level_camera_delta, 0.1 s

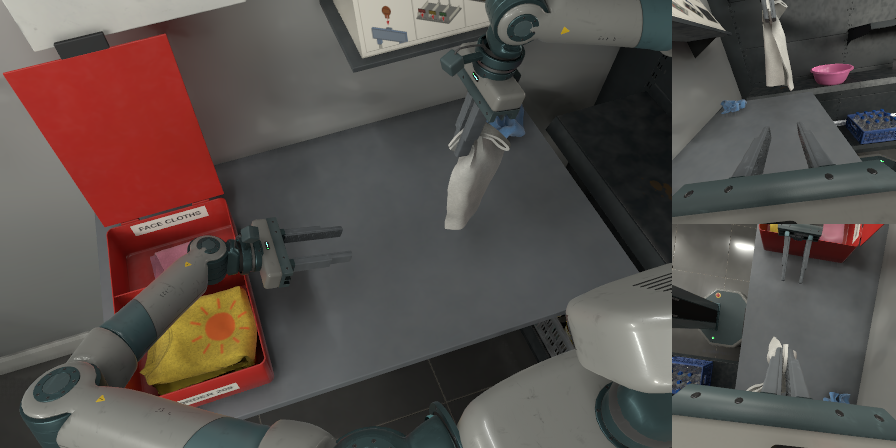R 173 740 637, -16 99 -5, -30 0 95, 7. L -45 940 569, 91 31 29, 30 0 -95, 49. Base. Camera 1126, -5 83 55, 100 6 0

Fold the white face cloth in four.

R500500500500500500499 L500500500 B500500500
